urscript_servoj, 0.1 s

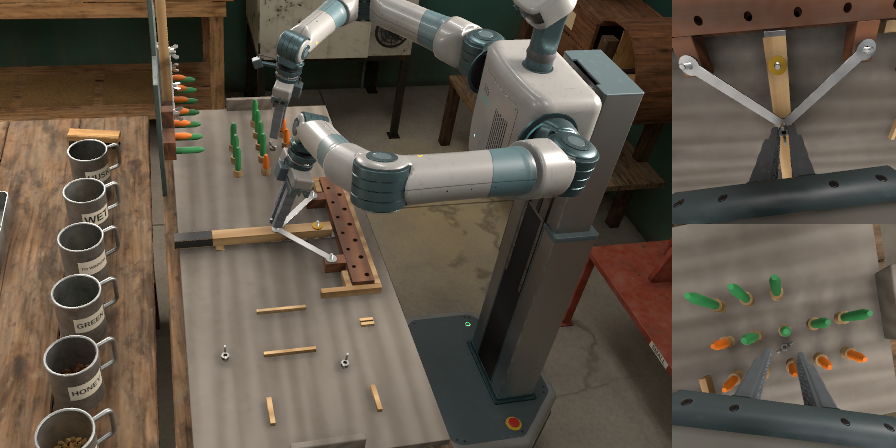R joints 87 63 -91 113 -100 84 -108, 573 -382 89, 13 -5 -99, -35 -94 0, 42. L joints 97 14 -107 101 -102 74 93, 627 -4 80, 27 2 -96, -6 100 0, 15. Torso joints 742. Base. Camera 861 1321 1204, -21 -74 -64, -97 21 8
servoj([1.5268, 1.0985, -1.5941, 1.9758, -1.7499, 1.4721, -1.8935]) # right
rq_move(171) # right
servoj([1.6955, 0.2470, -1.8603, 1.7594, -1.7875, 1.2981, 1.6264]) # left
rq_move(226) # left
set_torso([0.742])
set_base([0.000, 0.000, 0.0000])

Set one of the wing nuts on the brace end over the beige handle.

servoj([1.5273, 1.0982, -1.5936, 1.9743, -1.7491, 1.4725, -1.8946]) # right
servoj([1.6846, 0.2457, -1.8665, 1.7570, -1.8017, 1.2908, 1.6308]) # left
rq_move(254) # left
set_base([0.000, 0.000, -0.0003])
